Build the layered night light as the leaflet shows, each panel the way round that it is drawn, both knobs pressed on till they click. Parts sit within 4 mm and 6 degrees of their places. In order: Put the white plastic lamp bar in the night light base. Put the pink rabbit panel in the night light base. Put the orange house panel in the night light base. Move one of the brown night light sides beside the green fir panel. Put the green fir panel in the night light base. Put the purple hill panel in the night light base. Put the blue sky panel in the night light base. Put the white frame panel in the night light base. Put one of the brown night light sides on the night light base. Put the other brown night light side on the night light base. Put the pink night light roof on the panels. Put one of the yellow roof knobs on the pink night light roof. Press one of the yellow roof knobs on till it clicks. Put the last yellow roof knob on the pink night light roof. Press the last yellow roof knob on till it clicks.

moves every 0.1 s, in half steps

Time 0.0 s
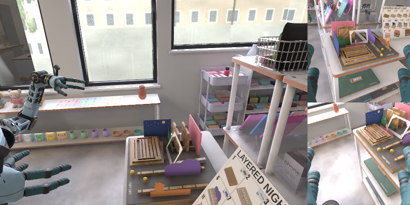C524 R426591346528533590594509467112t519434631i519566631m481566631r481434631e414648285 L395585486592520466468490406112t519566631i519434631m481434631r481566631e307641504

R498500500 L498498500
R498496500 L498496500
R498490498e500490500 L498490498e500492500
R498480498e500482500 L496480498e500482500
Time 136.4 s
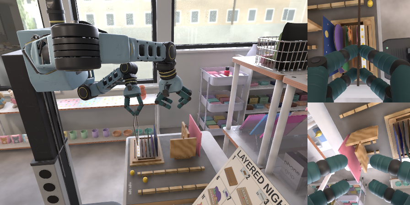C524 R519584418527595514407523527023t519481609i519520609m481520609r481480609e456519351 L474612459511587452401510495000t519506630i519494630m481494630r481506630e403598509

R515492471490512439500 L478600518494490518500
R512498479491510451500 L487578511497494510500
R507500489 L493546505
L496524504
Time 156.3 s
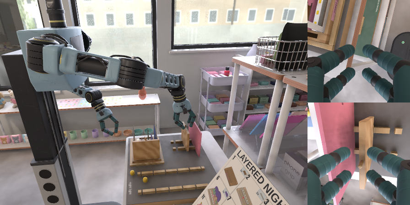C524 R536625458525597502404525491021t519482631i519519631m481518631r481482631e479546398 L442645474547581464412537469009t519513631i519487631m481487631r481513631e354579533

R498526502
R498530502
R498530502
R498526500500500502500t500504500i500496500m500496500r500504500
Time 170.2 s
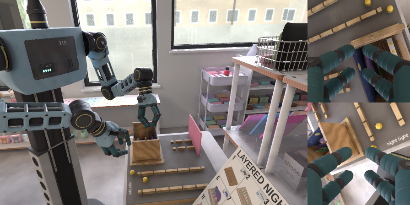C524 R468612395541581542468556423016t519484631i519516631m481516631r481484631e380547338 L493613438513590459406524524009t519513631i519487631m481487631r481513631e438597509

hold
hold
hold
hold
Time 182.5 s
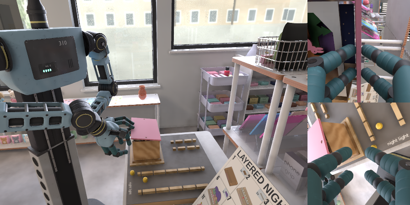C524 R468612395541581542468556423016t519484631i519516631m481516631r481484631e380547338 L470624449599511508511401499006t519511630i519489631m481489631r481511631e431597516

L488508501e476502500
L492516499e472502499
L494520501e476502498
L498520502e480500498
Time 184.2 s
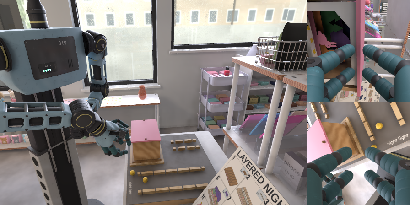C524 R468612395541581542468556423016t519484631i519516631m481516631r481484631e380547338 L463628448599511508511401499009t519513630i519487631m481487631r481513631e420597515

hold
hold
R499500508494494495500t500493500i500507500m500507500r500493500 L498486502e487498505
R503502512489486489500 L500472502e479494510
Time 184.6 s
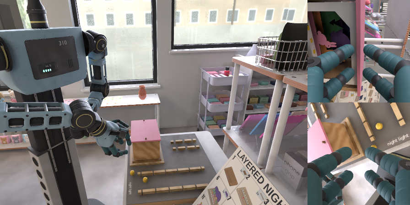C524 R468612395541581542468556423016t519484631i519516631m481516631r481484631e381547338 L463628448599511508511401499011t519514631i519486631m481486631r481514631e419597515

R506508521483478484500 L504456502500500502500e480494516
R508516525480472482500 L512444503500502504500
R509524527476470480500 L532436505497504512500
R509528527474468479500 L556430505496508522500
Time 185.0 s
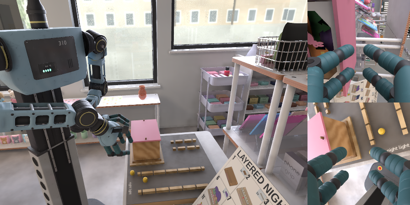C524 R469614398543581539483550415029t519477631i519523631m481523631r481477631e383547340 L464621448599513508513401499011t519514631i519486631m481486631r481514631e417596519

R511530529474468477500 L580436508495512532500
R509534529474468479500 L596444509495514536500
R509538529474468479500 L606456510494516540500
R509542529474468479500 L608466508494516542500
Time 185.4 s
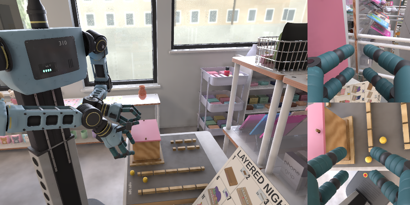C524 R472620403546582535507536407029t519477631i519523631m481523631r481477631e388549342 L480611449594534500534406500011t519513631i519486631m481486631r481514631e423594525

R509546527472468479500 L608476508494518542500
R509550527472466481500 L608482508494518542500
R507556527472466481500 L608488506492518541500
R507564527473468483500 L608494506492518543500
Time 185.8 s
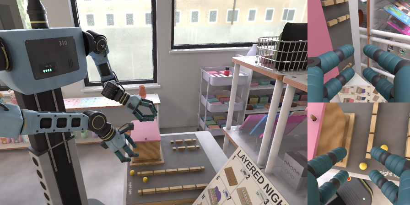C524 R474628407548582531528519406029t519477631i519523631m481523631r481477631e392553346 L498608450583555490555417499011t519513631i519486631m481486631r481514631e433592527

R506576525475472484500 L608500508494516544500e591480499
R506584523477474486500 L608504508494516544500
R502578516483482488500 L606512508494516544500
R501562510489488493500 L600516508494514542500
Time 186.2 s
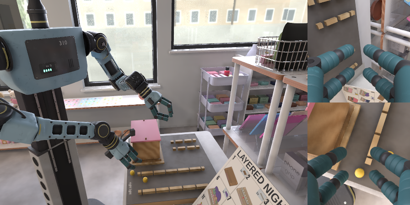C524 R476640411550582528542505410029t519477631i519523631m481523631r481477631e396560352 L514609450568571482572430495011t519513631i519486631m481486631r481514631e447589527

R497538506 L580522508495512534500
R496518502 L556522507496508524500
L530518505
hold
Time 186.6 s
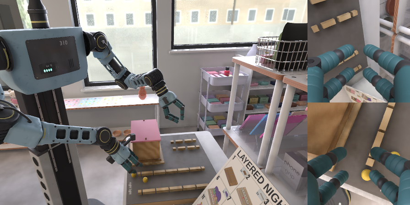C524 R476646412551582527546501411029t519477631i519523631m481523631r481477631e397562354 L527613451552582476583445492011t519513631i519486631m481486631r481514631e455587524

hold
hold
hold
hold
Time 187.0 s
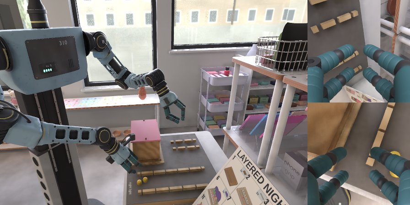C524 R476646412551582527545501411029t519477631i519523631m481523631r481477631e397563354 L527614451551582476583446492011t519513631i519486631m481486631r481514631e455587524

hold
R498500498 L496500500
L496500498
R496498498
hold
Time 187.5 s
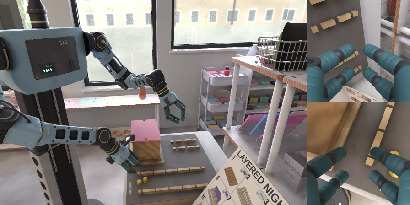C524 R476646411551582527545501411029t519477631i519523631m481523631r481477631e397562354 L528614451551582476583446492011t519513631i519486631m481486631r481514631e455587524

hold
hold
R498488498500502500500
R501478494500504500500
R507470487500508500500
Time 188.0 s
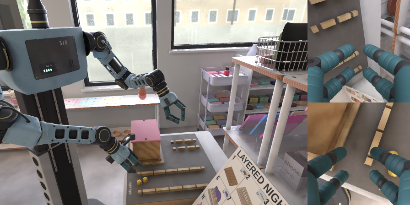C524 R476645411551582526545501411029t519477631i519523631m481523631r481477631e396562354 L528614451551582476583446492011t519513631i519486631m481486631r481514631e455587524

R512468475500514500500
R522474460500522500500e499488492
R529484447498530500500e500494496
R534502443498532500500
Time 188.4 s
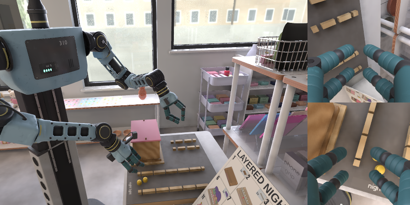C524 R479641405554582521535501406030t519477631i519523631m481523631r481477631e396560352 L527614451551582476583446492011t519513631i519486631m481486631r481514631e455587524

R531518447498530500500
R522532460498522498500
R512534475500514498500
R503526488
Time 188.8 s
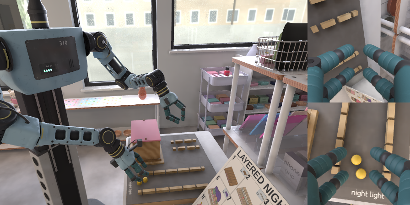C524 R484645398556582513521500402030t519477631i519523631m481523631r481477631e396563354 L528614451551582476583446492011t519513631i519486631m481486631r481514631e455587524

hold
R498504498
hold
hold
hold
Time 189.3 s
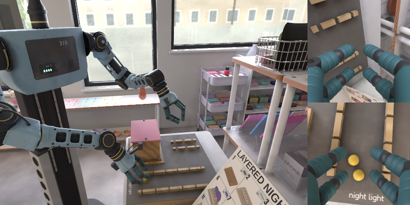C524 R484647397556582512520501402030t519477631i519523631m481523631r481477631e396564355 L527614451551582476583446492011t519513631i519486631m481486631r481514631e455587524

R496510502
R496520502498500500500
R496528502
R498530500
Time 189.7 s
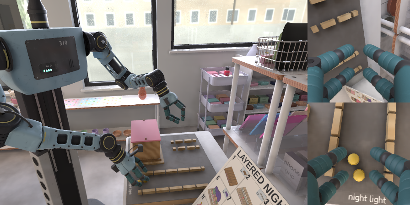C524 R484649397556582512520500402030t519477631i519523631m481523631r481477631e397566356 L527614451551582476583446492011t519513631i519486631m481486631r481514631e455587524

R498520500
hold
hold
Rt500505500i500495500m500495500r500505500
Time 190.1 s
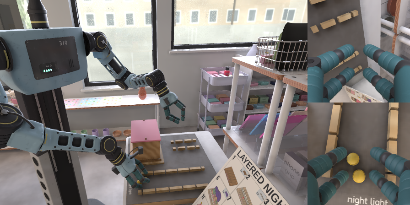C524 R484652397556582511520500402030t519477631i519523631m481523631r481477631e397567358 L528614451551582476583446492011t519513631i519486631m481486631r481514631e455587524

Ri500490500r500510500
Rt500505500i500496500r500506500
Rt500505500i500496500m500494500r500504500
Rt500505500i500497500r500503500
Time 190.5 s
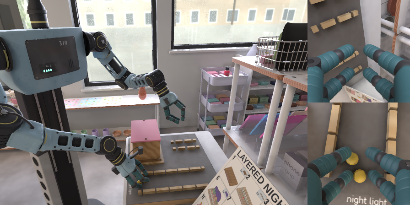C524 R484652397556582511520499402017t519483631i519517631m481521632r481484631e397567357 L527614451551582476583446492011t519513631i519486631m481486631r481514631e455587524

Rm500493499
Rm500493499
Rt500503499i500496499m500493498r500504499
Rt500506498i500492497m500488496r500509497
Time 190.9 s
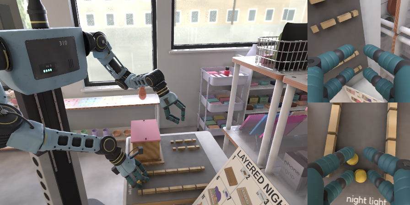C524 R484652397556582511520499402008t519488631i519512630m481519632r481487631e397567357 L527614451551582476583446492011t519513631i519486631m481486631r481514631e455587524

R498496502t500508497i500488495m500484494r500513495
R498490502t500498501i500502501m500494499r500500501
R498484500m500494500
R496482500m500494500
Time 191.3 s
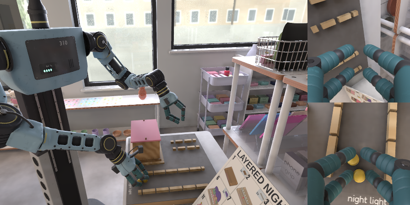C524 R484650397556582511520500402006t519488631i519511630m481516632r481485632e397566357 L528614451551582476583446492011t519513631i519486631m481486631r481514631e455587524

R496486500m500493499r500502499
Rr500503498
Rm500493498r500504498
Rr500506498
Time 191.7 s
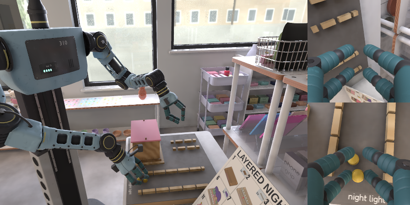C524 R484649397556582511520500402009t519487631i519513631m481514632r481483632e396566356 L527614451551582476583446492011t519513631i519486631m481486631r481514631e455587524

hold
Rm500494498r500507498
R498492502m500493497r500508497
R498478502r500509497
R500462504
R499444508498498500500r500509497
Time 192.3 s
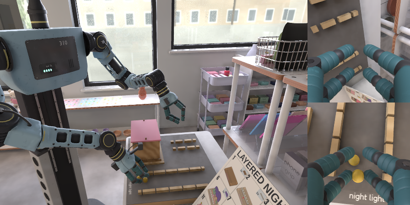C524 R484647397556582511520500402009t519487631i519513631m481514632r481484632e396564355 L528614451551582476583446492011t519513631i519486631m481486631r481514631e455587524

R502426522498496502500m500492497r500510497
R506404539496494504500
R510392561494492503500r500511496e538444502
R514388582491488505500m500491496r500511496
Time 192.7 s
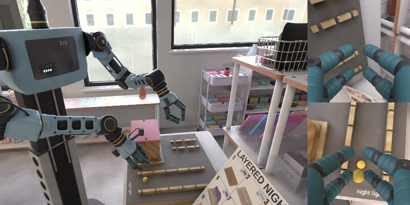C524 R486632402555583511523498403009t519487631i519513631m481515632r481484632e399558353 L527614451551582476583445492011t519513631i519486631m481486631r481514631e455587524

R516394600489484505500r500512496
R517406612487482507500
R517428612487484505500m500490496r500512496
R516454602489486505500r500512496
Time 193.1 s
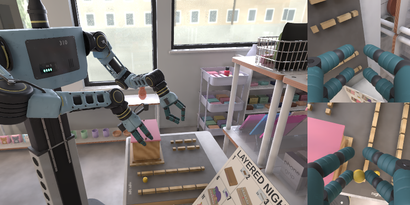C524 R489617420552585510532492405009t519487631i519513631m481515631r481485631e410550360 L528614451551582476583446492011t519513631i519486631m481486631r481514631e455587524

R511482577492488503500m500489496
R505506551m500488496
R501518526r500513495
R499516510498498500500
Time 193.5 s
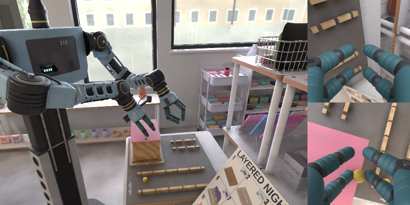C524 R491616430549586510537489408009t519487631i519513631m481515631r481485632e415549368 L528614451551582476583446492011t519513631i519486631m481486631r481514631e455587524

Rm500487495
hold
Rm500486495r500514495
hold
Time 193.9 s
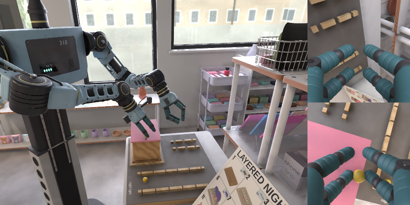C524 R491617430549586509537489408009t519487631i519513631m481515631r481486632e416550369 L528614451551582476583446492011t519513631i519486631m481486631r481514631e455587524

R496500500502500498500m500485495r500514494
R494502499507500495500
R492506499511500489500r500515494
R492510497513500487500m500484494
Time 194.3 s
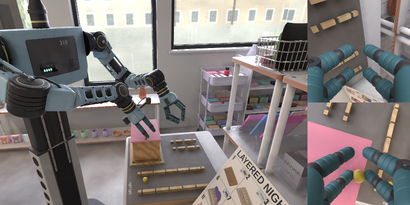C524 R491618431552584512537491407009t519487631i519513631m481515632r481486632e414551368 L528614451551582476584446492011t519513631i519486631m481486631r481514631e455587524

R492514499511500489500
R496516500
R496516502504500496500r500516493
Rm500483493
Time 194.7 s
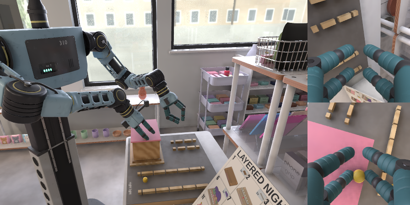C524 R490620431555582516536493407009t519487631i519513631m481515632r481486632e412554366 L528614451551582476583446492011t519513631i519486631m481486631r481514631e455587524

hold
hold
R498500498m500482492r500516493 L496498500
hold
Rm500481492
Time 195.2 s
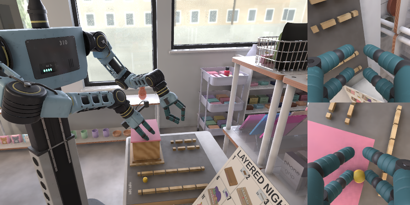C524 R490621431556581516536494407009t519487631i519513631m481515632r481486631e412554366 L527614451551582476583446492011t519513631i519486631m481486631r481514631e455587524

Rr500517493
Rt500492500i500508500m500489493r500509494
Rm500490493r500507494
Rm500491494r500507495
Rm500493495r500506496
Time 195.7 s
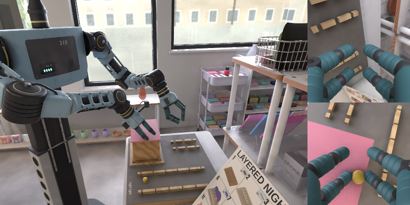C524 R491621431556582516536494407023t519480631i519519631m481514629r481484629e412554366 L528614451551582476584446492011t519513631i519486631m481486631r481514631e455587524

Rm500494497r500506497
Rm500496498r500505498
R496494500r500504498
R496484500m500498499r500504499
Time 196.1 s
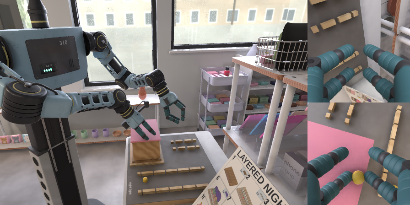C524 R491621431556581516536494407025t519479631i519521631m481515629r481484629e412554366 L527614451551582476583446492011t519513631i519486631m481486631r481514631e455587524

R496474498m500498500r500503499
R496468498m500499500r500502500
R496474500m500500501r500501500
Rm500501501r500500501
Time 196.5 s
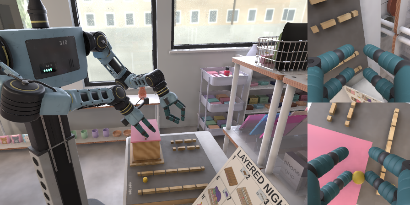C524 R491617430556581516536494407025t519479631i519521631m481516629r481484629e412552365 L527614451551582476583446492011t519513631i519486631m481486631r481514631e455587524

Rm500501501r500500501
R498496500m500502501r500499501
Rt500505500i500496500m500502501r500498501
Rm500502501r500497501
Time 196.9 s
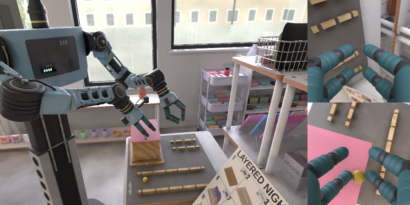C524 R491616431556581516536494407023t519480631i519520631m481518631r481483630e412552365 L527614451551582476583446492011t519513631i519486631m481486631r481514631e455587524

Rt500505500i500496500
Rt500505500i500496500
Rt500505500i500496500m500501500
Rt500505500i500496500
